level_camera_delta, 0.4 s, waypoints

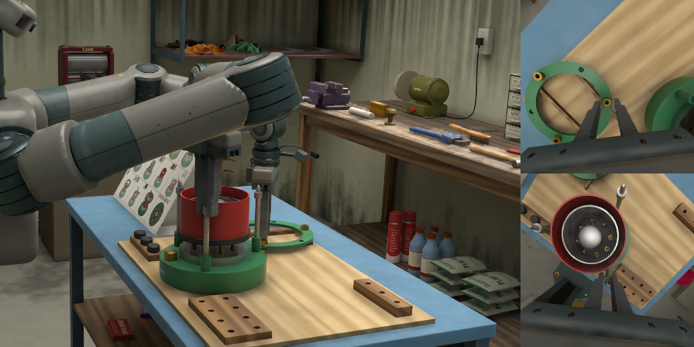R -90 453 1651, 0 100 0, 81 0 -59, 16. L 30 585 1948, 0 100 0, -14 0 -99, 33. Base. Camera 646, 1 22 98, 100 -4 0

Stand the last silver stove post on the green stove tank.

R500497500500500500515 L500519500500500500467 B500500500
